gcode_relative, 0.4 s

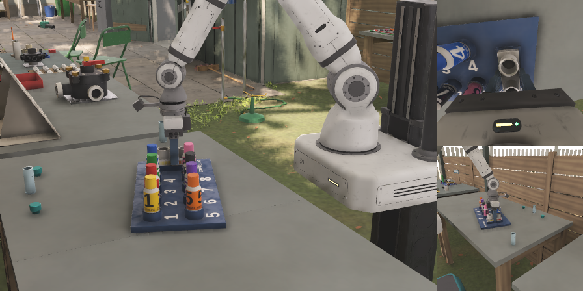R 473 -184 884, -1 0 -100, -26 -97 0, 39. Base. Camera 857 1158 1383, -34 -89 -32, -93 36 -1

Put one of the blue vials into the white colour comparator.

G91 G1 X0.1 Y0.0 Z-1.0 A0.0 B0.0 C0.0 S52.5
